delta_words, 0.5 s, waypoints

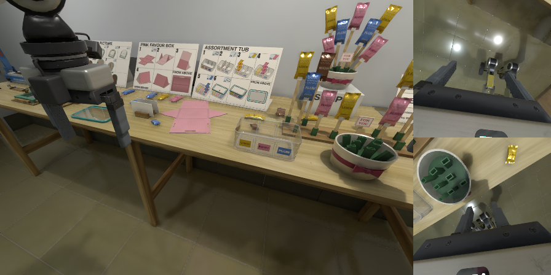R 447 205 267, -1 100 0, 76 1 -65, 41. L -204 166 262, 0 100 0, 98 0 -20, 110. Base. Camera 344, 0 54 84, 100 0 0

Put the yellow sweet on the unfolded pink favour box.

R right 108 down 37 away 2 cw 10 tipright 1 L right 0
